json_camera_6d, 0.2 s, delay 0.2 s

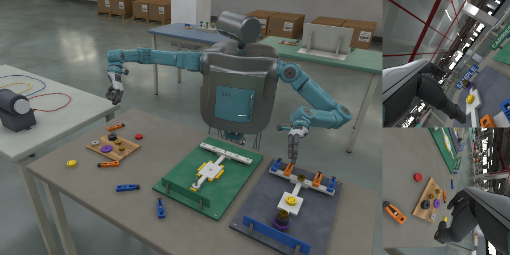R -380 -116 1332, -48 85 22, 56 49 -67, 21, tips 16 21 107, 17 72 107, 6 44 74. L 370 113 1034, -15 96 -24, 38 28 88, 96, tips 15 12 123, 21 -106 124, 4 -106 125. Base. Camera 748, 2 -86 -51
{"right": {"position": [-0.380, -0.116, 1.332], "rotation": [0.675, 0.196, 0.711, 0.563, 0.485, -0.669], "gripper": 0.021, "thumb": [0.016, 0.021, 0.107], "index": [0.017, 0.072, 0.107], "middle": [0.006, 0.044, 0.074]}, "left": {"position": [0.370, 0.113, 1.034], "rotation": [-0.914, -0.042, 0.403, 0.376, 0.279, 0.884], "gripper": 0.096, "thumb": [0.015, 0.012, 0.123], "index": [0.021, -0.106, 0.124], "middle": [0.004, -0.106, 0.125]}, "base": [0.000, 0.000, 0.000]}

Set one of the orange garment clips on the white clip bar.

{"right": {"position": [-0.392, -0.118, 1.337], "rotation": [0.650, 0.203, 0.732, 0.585, 0.482, -0.653], "gripper": 0.021, "thumb": [0.016, 0.021, 0.107], "index": [0.017, 0.072, 0.107], "middle": [0.006, 0.044, 0.074]}, "left": {"position": [0.370, 0.113, 1.034], "rotation": [-0.914, -0.042, 0.402, 0.376, 0.278, 0.884], "gripper": 0.096, "thumb": [0.015, 0.012, 0.123], "index": [0.021, -0.106, 0.124], "middle": [0.004, -0.106, 0.125]}, "base": [0.000, 0.000, 0.000]}
